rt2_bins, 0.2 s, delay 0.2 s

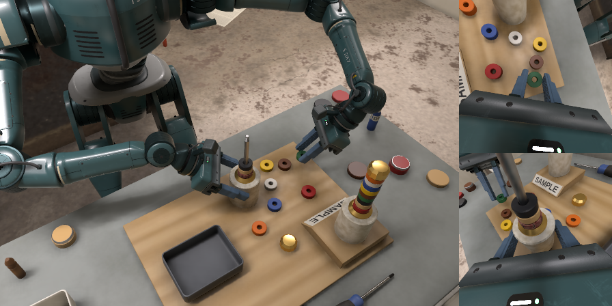R 448 167 70, 34 78 -53, 92 -40 1, 71. L 419 349 59, -18 -54 -82, -95 32 0, 30. Base. Camera 932 -81 784, -60 27 -75, 40 92 0

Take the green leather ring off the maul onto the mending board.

0 128 128 128 128 128 128 112 128 128 124 128 128 128 252 128 128 128
